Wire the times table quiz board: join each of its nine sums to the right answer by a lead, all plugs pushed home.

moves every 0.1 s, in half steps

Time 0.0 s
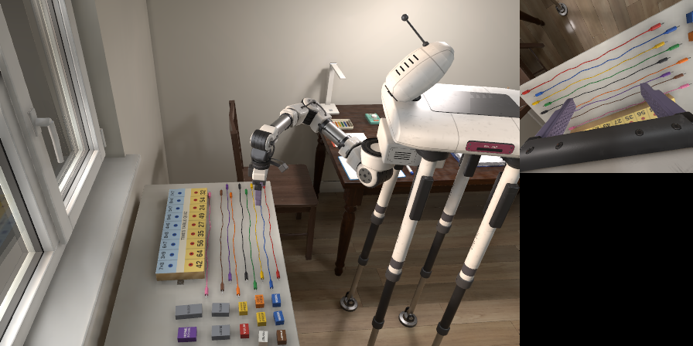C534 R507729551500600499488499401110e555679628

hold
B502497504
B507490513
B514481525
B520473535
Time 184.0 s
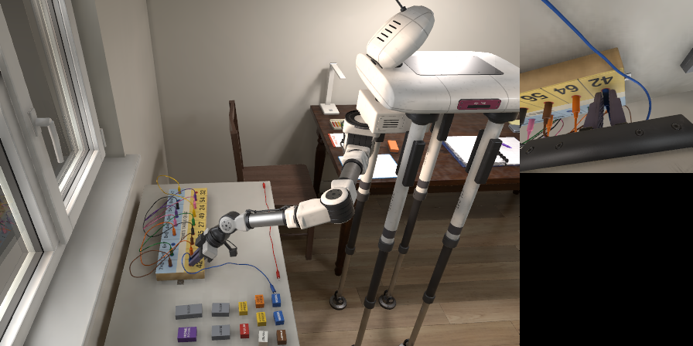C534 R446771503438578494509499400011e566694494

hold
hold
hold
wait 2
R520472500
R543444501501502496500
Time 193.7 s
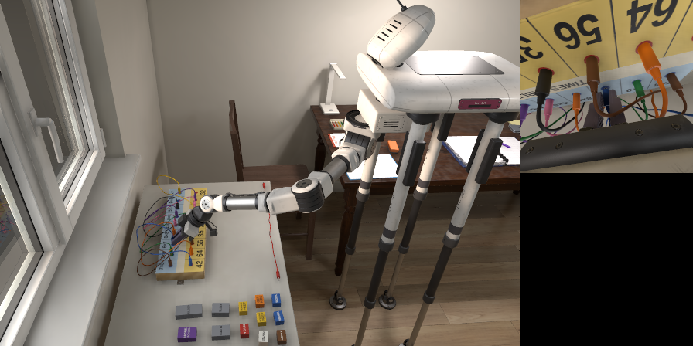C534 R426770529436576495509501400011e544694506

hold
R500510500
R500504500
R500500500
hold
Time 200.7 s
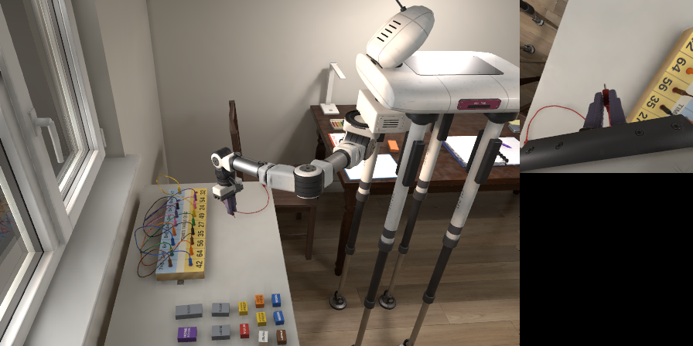C534 R478752554512599490434500425011e543680506

R415492604526460532500
R417496605523460536500e470528524
R419500607522458538500e467524528
R421504607520458539500
R421512607516458540500
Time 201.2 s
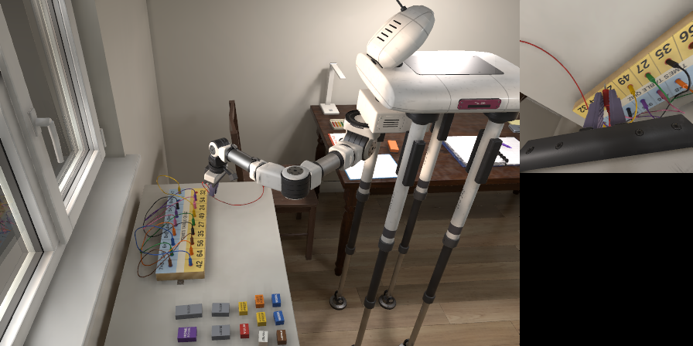C534 R457751582480598507466500406011e534687514

R423518608513458542500e453522553
R425524608510458545500
R429536605506458546500
R437546597503460544500
R455552572501470533500
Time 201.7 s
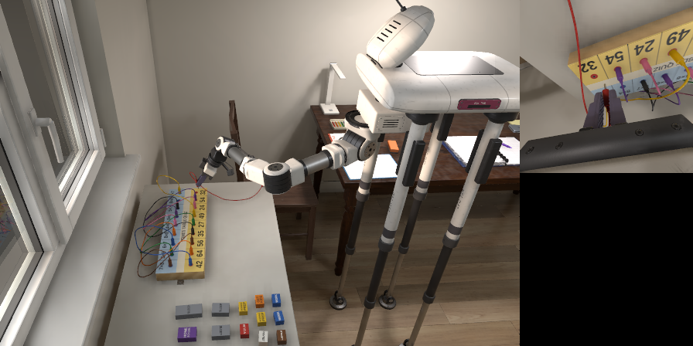C534 R438759608444583498503499400011e521696532

R474552543501482523500e478540552
R488534518499492512500e490520526
R497514505
hold
hold
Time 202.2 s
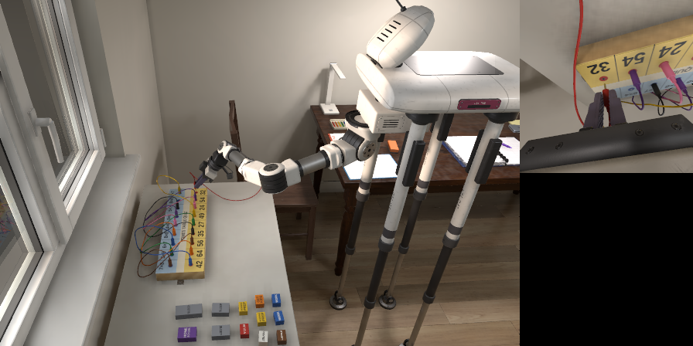C534 R436765611439579495508500400011e518701539

hold
hold
hold
hold
hold
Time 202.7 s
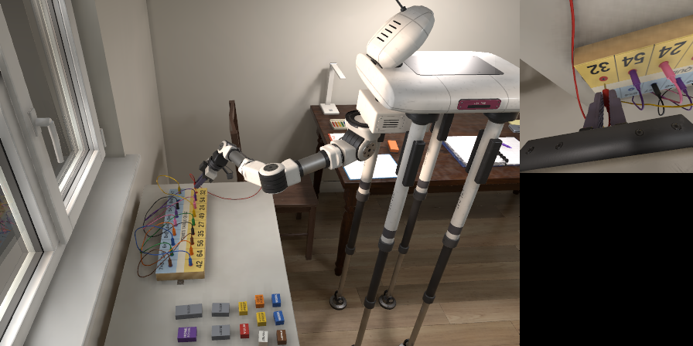C534 R436765611439579494508499400011e518701539

hold
hold
R500502500502500502500
R500508502501500504500
R502512502501500504500
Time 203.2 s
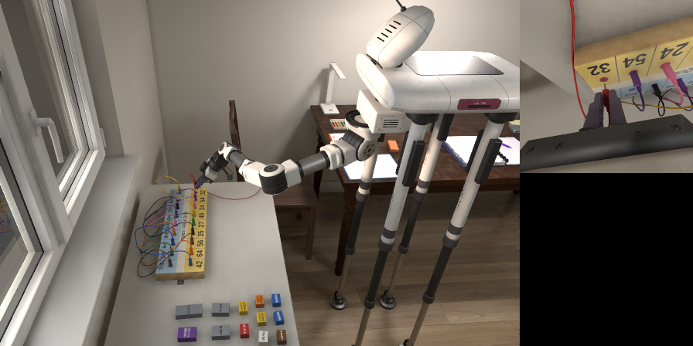C534 R436766611437578495508500400011e518702539

R502512502501500504500
R500510500
R498512498
R498512498
R500512500
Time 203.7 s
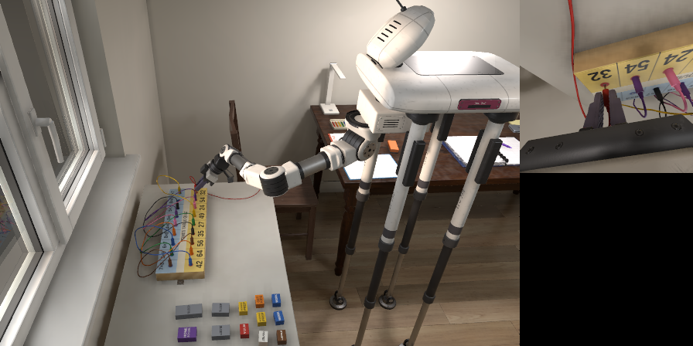C534 R436769611436577495508501400011e519704539

R500514502
R500516502
R500520502
R500518502
R500522502e499504504
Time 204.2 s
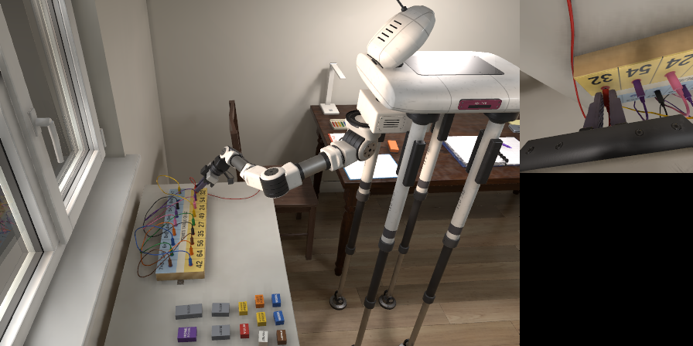C534 R436770611435576495509501400011e519706539

R500526502
R500522502
R498502500500500500500
R500502500500500498500
hold
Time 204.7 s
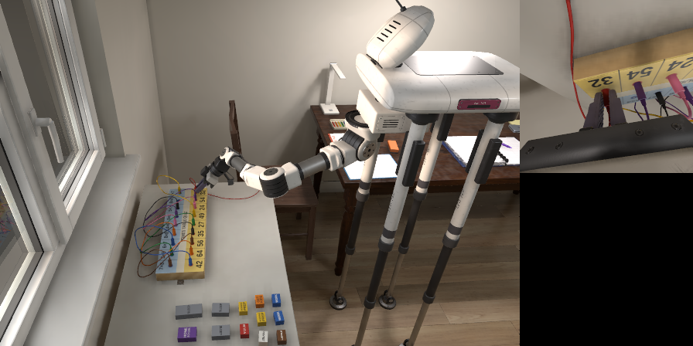C534 R436771611435576495508500400011e519706539

hold
hold
hold
R500502502500500498515
hold
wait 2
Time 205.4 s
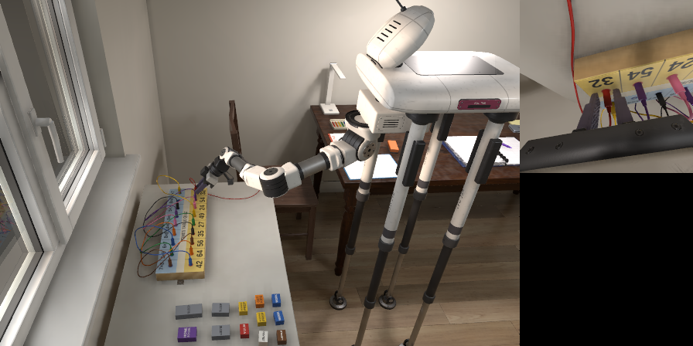C534 R436772611436577495509501400026e519706540

R500500500
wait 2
R520474500
R542446503501498496500
R562426508502486480500e495460493
R575422515504472462500e484454515
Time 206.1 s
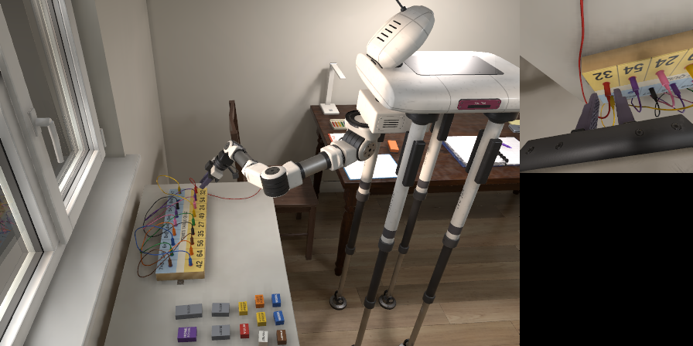C534 R443763612440580494512501401026e519701537

R582432520507464450500e482464527
R583446525512462445500e482482533
R582462527517462444500e488500528
R582472528520460447500e493514521
R583482533524460448500e499528512
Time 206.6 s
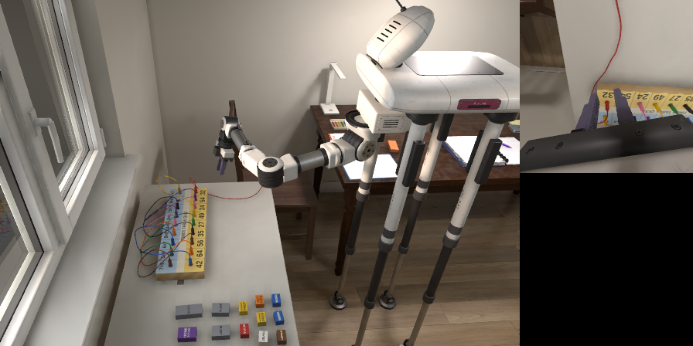C534 R464750619484599493545501410026e515698543

R586490536528462449500e505540503
R588502536531462452500
R588510538535460454500
R590520538538460457500
R591528541542462460500e557602464
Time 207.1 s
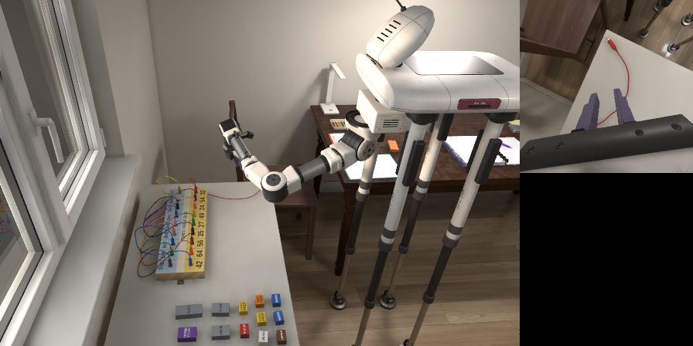C534 R487751629522594524573501432026e521715540

R591542541545462463500e578616462
R589556540547462465500e600630467
R582572539545464471500
R568584534542468477500
R544578524530476486500
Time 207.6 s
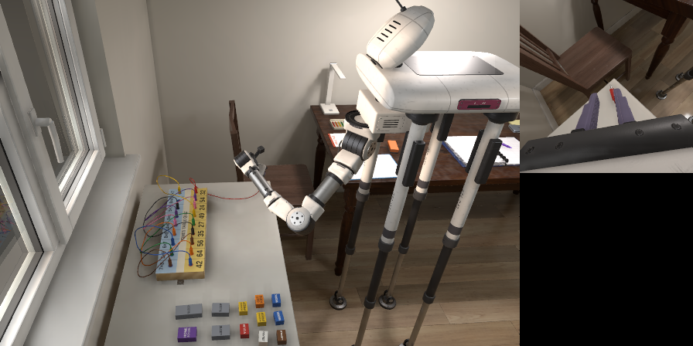C534 R509767639530568567591500459026e549748533

R522564513516488493500
R507538504507496497500
hold
hold
R500500500
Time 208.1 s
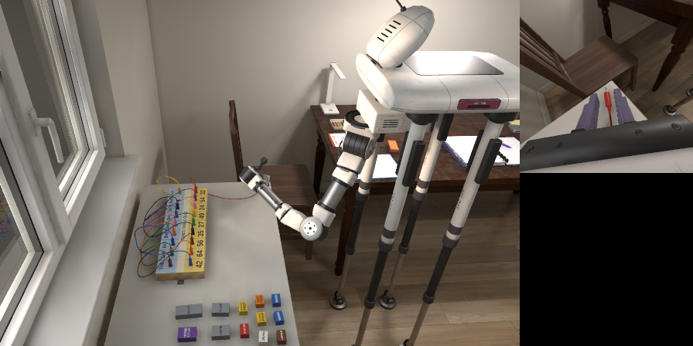C534 R511776641528562574594500465026e558756535

R500502500500500500492
R501512504
R500522510
R501526513
R502524509498500500500e500500502
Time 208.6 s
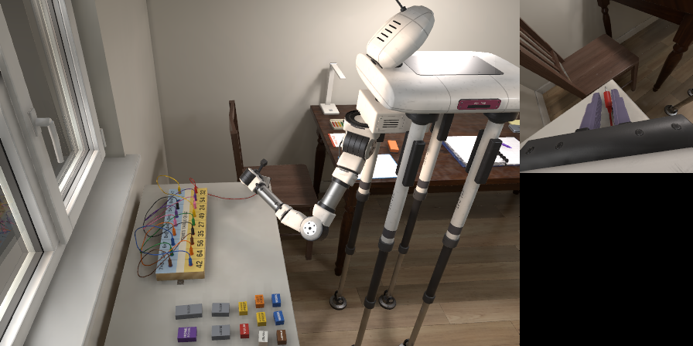C534 R512780643528561574594500465018e559757537

R502520502
R498516500
hold
hold
R500500500
R500500500500500500482
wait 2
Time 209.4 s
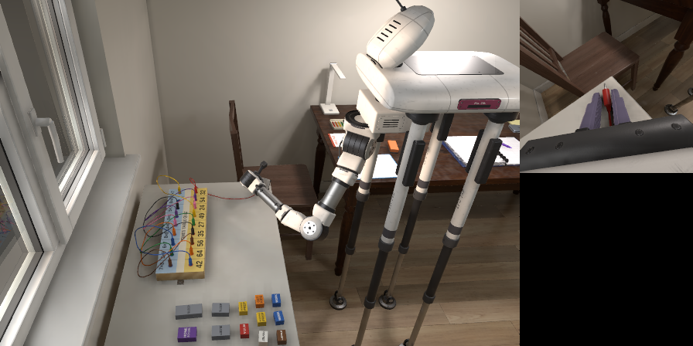C534 R512783643528562573594500465018e559757537

hold
hold
hold
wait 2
R493468496
R482430490
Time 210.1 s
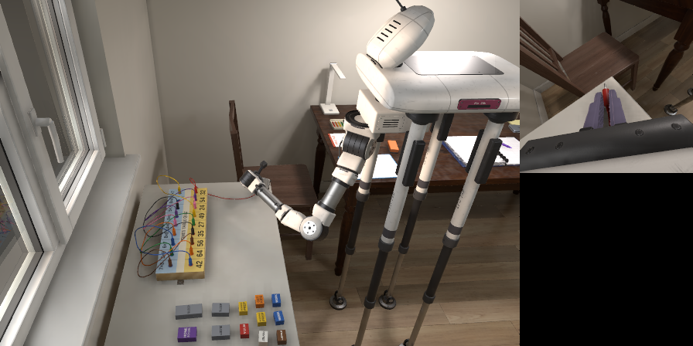C534 R511781642528562574594500465011e558756536

R469398485495504503500
R461382483491510504500e417428486
R453374483487512505500e400408490
R447374482484514507500e402398501
R441376481484516509500e405392514
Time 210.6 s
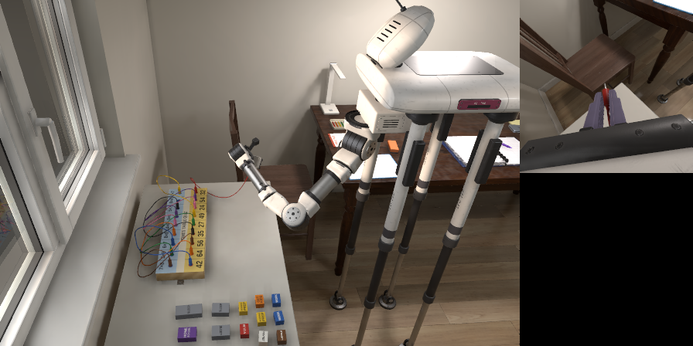C534 R500751638531570565591500458011e537737534

R436378482484516509500e414386520
R431382480483518511500e422384528
R427382480481520512500e428374537
R420386480480520514500e439372546
R416390479480520514500e447360554
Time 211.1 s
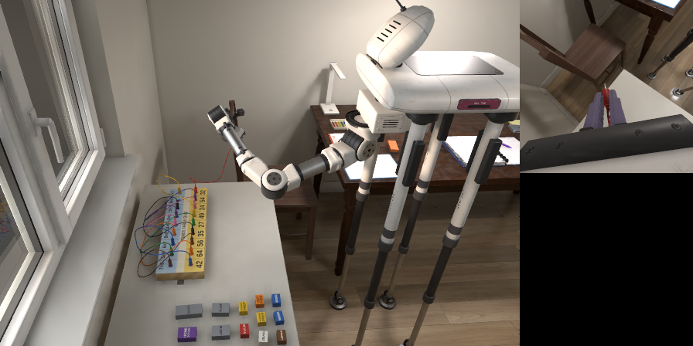C534 R482719632533582547582500443011e517705542

R409396478478522518500e461344557
R403400474477524521500e478326563
R400404470476528525500e493330578
R400406461473532531500e506356594
R411418449469538538500e513396579
